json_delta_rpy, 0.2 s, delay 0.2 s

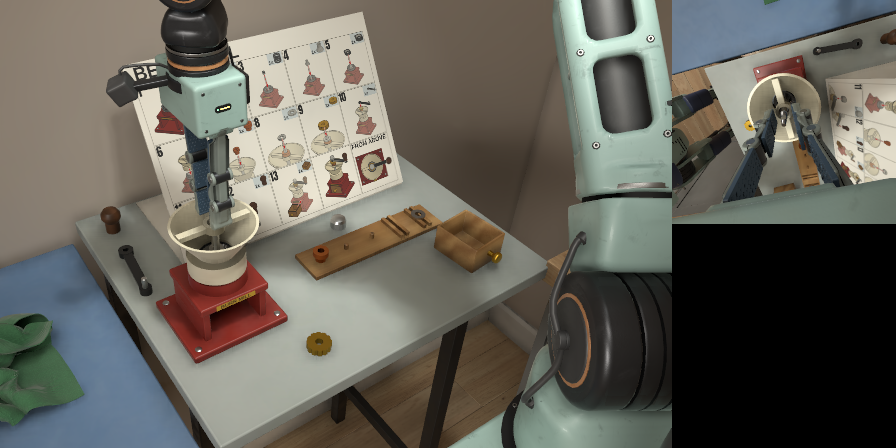R 491 140 190, -1 -1 -100, 100 3 -1, 25. Base. Camera -117 405 679, 63 -47 -62, -57 -82 5

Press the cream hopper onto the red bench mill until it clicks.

{"arm": {"position": {"x": 0.3, "y": -0.8, "z": -1.7}, "grip": 0.10}}
